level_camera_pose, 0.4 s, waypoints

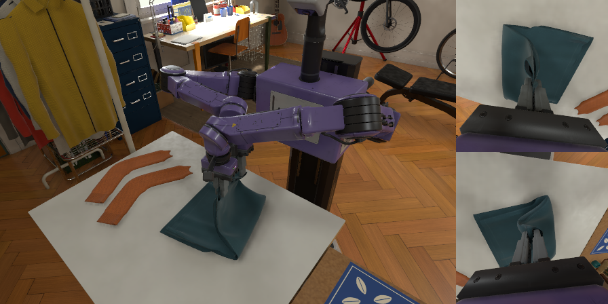R 8 631 723, 6 98 -21, 88 -15 -45, 11. L -51 617 620, 0 100 -1, -89 0 46, 8. Base. Camera 1567, -3 60 80, 100 5 0
R502658431506598479588485455011 L487654405500600499411500546008 B500500500

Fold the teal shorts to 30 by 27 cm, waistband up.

R501663432508597479588483456006 L485658405500600497411501545006
